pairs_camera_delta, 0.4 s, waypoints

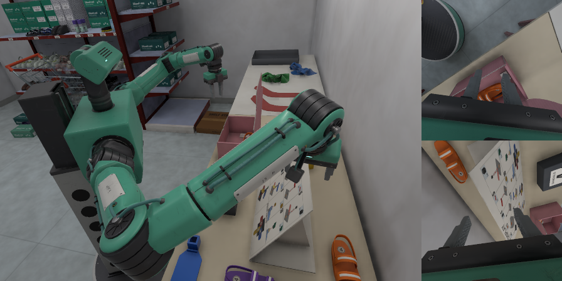R 232 73 599, 24 56 79, -91 -16 39, 80. L 32 -234 1260, 9 83 55, 85 -35 39, 36. Base. Camera 1524, -9 -83 -55

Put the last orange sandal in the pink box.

R: position x=+96 y=+54 z=-21 rotation rx=-5.2 ry=-6.7 rz=-2.5 | L: position x=+1 y=+0 z=+0
